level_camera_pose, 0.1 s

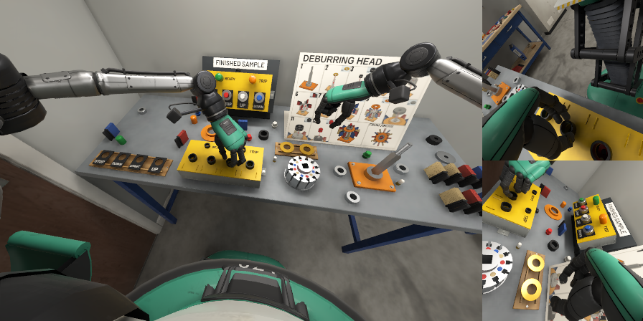R 264 345 397, -1 100 1, -87 -1 50, 16, tips 15 25 124, 15 68 126, 6 44 74, -10 40 66, -21 39 60. L -43 407 301, -6 100 1, -73 -5 68, 21, tips 16 -30 124, 23 -64 125, 5 -67 125, -10 -43 56, -20 -34 62. Base. Head 9 49. Camera 488, -1 81 59, 100 1 0
R566586349499600501413499550016t500500500i500500500m500500500r500500500l500500500 L489602325494600501427495568021t500500500i500500500m500500500r500500500l500500500 B500500500 E500500

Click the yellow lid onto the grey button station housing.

R566586349499600501413499550015 L489593325494600501427495568026t500505500i500495500m500496500r500500501l501501500
